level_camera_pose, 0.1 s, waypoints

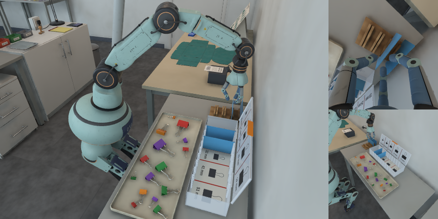R 334 604 927, 0 100 0, 98 0 -22, 32, tips 0 -24 147, 21 12 146, -20 12 147. Base. Camera 714, 0 59 81, 100 0 0
R583651482500600500598500478032t500500500i500500500m500500500 B500500500

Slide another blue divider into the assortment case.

R586651483500600500596500473032m500500499 B499500500
